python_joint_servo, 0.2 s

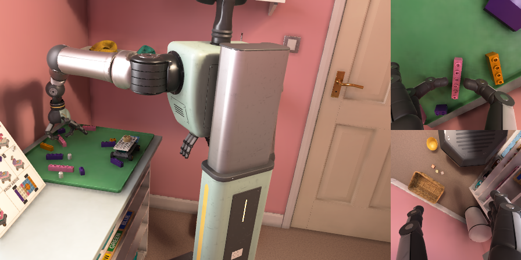R joints -14 2 -14 128 -3 -115 -73, 348 -157 8, 0 0 -100, 0 100 0, 126, tips 0 -75 145, 23 74 147, 0 74 147, -23 74 147. L joints 90 35 -121 54 -62 20 29, 643 387 31, 1 -6 -100, -10 99 -6, 26, tips 0 22 129, 23 -102 129, 0 -21 130, -23 -103 129. Torso joints 670. Base. Camera -818 647 716, 76 -51 -39, -52 -85 9
right.servo_j([-0.240, 0.034, -0.239, 2.242, -0.057, -2.001, -1.279])
right.gripper.move(0.126)
right.move_thumb(0.000, -0.075, 0.145)
right.move_index(0.023, 0.074, 0.147)
right.move_middle(0.000, 0.074, 0.147)
right.move_ring(-0.023, 0.074, 0.147)
left.servo_j([1.571, 0.616, -2.117, 0.945, -1.079, 0.356, 0.512])
left.gripper.move(0.026)
left.move_thumb(0.000, 0.022, 0.129)
left.move_index(0.023, -0.102, 0.129)
left.move_middle(0.000, -0.021, 0.130)
left.move_ring(-0.023, -0.103, 0.129)
torso.move(0.670)
base.move(0.000, 0.000, 0.000)

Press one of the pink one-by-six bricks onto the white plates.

left.servo_j([1.547, 0.606, -2.117, 0.921, -1.062, 0.357, 0.507])
left.gripper.move(0.024)
left.move_thumb(0.000, 0.020, 0.129)
left.move_middle(0.000, -0.020, 0.130)
left.move_ring(-0.023, -0.102, 0.129)
